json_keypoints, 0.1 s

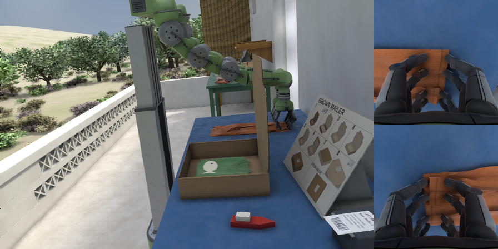R 608 -46 18, -4 0 -100, -100 0 4, 32, tips 18 -24 147, 18 24 147, -18 24 147, -18 -24 146. L 612 63 18, -3 0 -100, 100 0 -3, 31, tips 18 24 146, 18 -24 146, -18 -24 146, -18 24 146. Base. Camera 337 -1742 544, -14 95 -26, 99 12 -12
{"right": {"points": [612.1, -46.3, 138.1, 633.7, -46.4, 17.3, 581.8, -46.6, 19.1], "thumb": [18.4, -24.0, 146.7], "index": [18.4, 24.0, 146.7], "middle": [-18.4, 23.7, 146.7], "ring": [-18.4, -23.8, 146.5]}, "left": {"points": [614.8, 62.6, 138.1, 637.2, 62.8, 17.4, 585.8, 62.7, 18.8], "thumb": [18.4, 23.7, 146.5], "index": [18.4, -23.7, 146.4], "middle": [-18.4, -23.7, 146.2], "ring": [-18.4, 23.7, 146.4]}, "base": [0.0, 0.0, 0.000]}

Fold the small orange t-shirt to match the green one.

{"right": {"points": [612.2, -45.9, 136.4, 633.7, -46.0, 15.5, 581.8, -46.2, 17.4], "thumb": [18.4, -24.2, 146.8], "index": [18.4, 24.3, 146.9], "middle": [-18.4, 23.6, 146.5], "ring": [-18.4, -24.3, 146.8]}, "left": {"points": [614.5, 62.8, 136.1, 636.7, 63.1, 15.4, 585.0, 62.9, 16.9], "thumb": [18.4, 23.9, 146.0], "index": [18.4, -24.4, 146.3], "middle": [-18.4, -24.7, 147.2], "ring": [-18.4, 23.5, 146.3]}}
